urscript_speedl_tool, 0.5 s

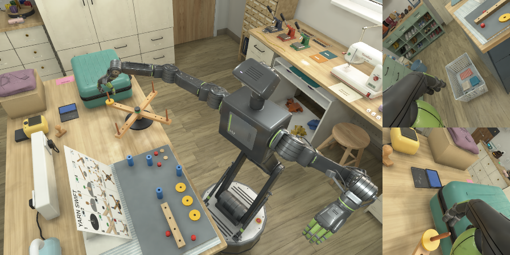R -503 972 1226, 3 100 5, -94 1 34, 64, tips 14 7 125, 24 86 125, 6 86 125, -10 41 63, -22 40 57. L 471 943 395, 1 100 0, 86 0 52, 96, tips 15 12 123, 21 -106 124, 4 -106 125, -13 -107 122, -28 -104 102. Base. Camera 1150, 0 72 69, 100 0 0

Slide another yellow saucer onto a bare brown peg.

speedl(in_tool([0.129, -0.191, -0.043, -0.03, 0.02, -0.54]), a=5) # right
rq_move(85) # right
set_thumb([0.000, 0.000, 0.000]) # right
set_index([0.000, 0.000, 0.000]) # right
set_middle([0.000, 0.000, 0.000]) # right
set_ring([-0.001, -0.002, 0.005]) # right
set_little([-0.001, -0.002, 0.004]) # right
speedl(in_tool([0.000, 0.000, 0.000, 0.00, 0.00, 0.00]), a=5) # left
rq_move(0) # left
set_thumb([0.000, 0.000, 0.000]) # left
set_index([0.000, 0.000, 0.000]) # left
set_middle([0.000, 0.000, 0.000]) # left
set_ring([0.000, 0.000, 0.000]) # left
set_little([0.000, 0.000, 0.000]) # left
set_base([0.000, 0.000, 0.000])
